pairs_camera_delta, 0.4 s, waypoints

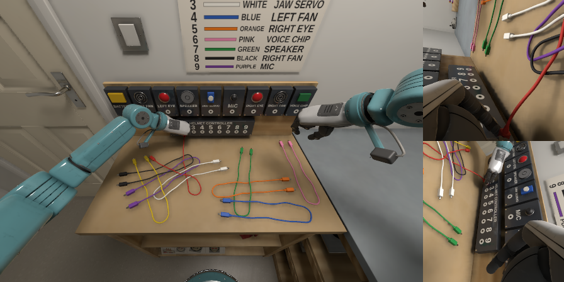R 271 -20 430, 24 38 89, -82 -41 40, 11, tips 15 28 125, 15 65 125, 6 44 74. L -117 -33 637, 1 13 99, -100 -2 1, 0, tips 17 -37 124, 16 -57 126, 6 -36 72. Base. Head 0 46. Camera 493, 0 -70 -72

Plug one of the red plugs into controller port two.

R: position x=+0 y=+0 z=+0 grip=+1 thumb thumb_x=+0 thumb_y=+0 thumb_z=+0 index index_x=+0 index_y=+0 index_z=+0 middle middle_x=+0 middle_y=+0 middle_z=+0 | L: position x=+0 y=+3 z=-2 rotation rx=+0.1 ry=-0.4 rz=-0.6 grip=+1 thumb thumb_x=+1 thumb_y=-26 thumb_z=-12 index index_x=+6 index_y=+29 index_z=-14 middle middle_x=+0 middle_y=+0 middle_z=+0 | base forward=+0 left=+0 turn_left=+0.0 | head pan=+0.1 tilt=+0.0
